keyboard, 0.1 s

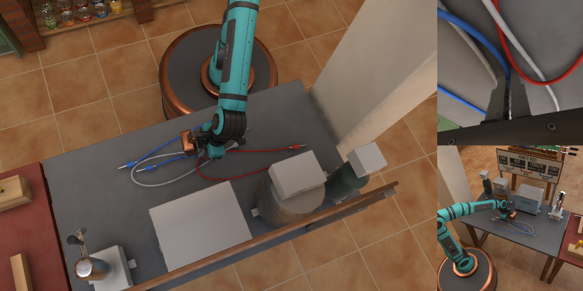R 21 1139 406, -33 94 -8, 23 1 -97, 5. Camera 1161, 6 93 35, 100 -7 0

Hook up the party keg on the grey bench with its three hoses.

> x5
